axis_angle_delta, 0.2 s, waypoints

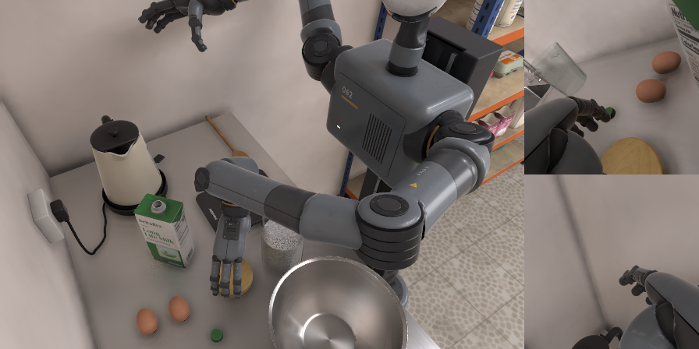R 458 -298 434, 72 27 -64, 39 -92 5, 96, tips 16 -37 106, 32 130 106, 6 131 108, -21 131 104. L 533 54 64, 0 1 -100, -62 -78 -1, 96, tips 17 20 118, 30 -114 118, 6 -116 119, -19 -117 115. Camera 681 470 830, -34 -59 -73, -86 51 -1

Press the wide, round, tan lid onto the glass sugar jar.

right position: 0.0 0.0 0.0; thumb: 0.0 0.0 0.0; index: 0.0 -0.1 0.0; middle: 0.0 0.0 0.0; ring: 0.0 0.0 0.0
left position: -0.1 0.0 -0.4; rotation: -0.83 -0.52 -0.18 0.1; thumb: 0.0 0.3 -0.1; index: 0.0 -0.2 0.0; middle: 0.0 0.0 0.0; ring: 0.0 -0.1 0.0
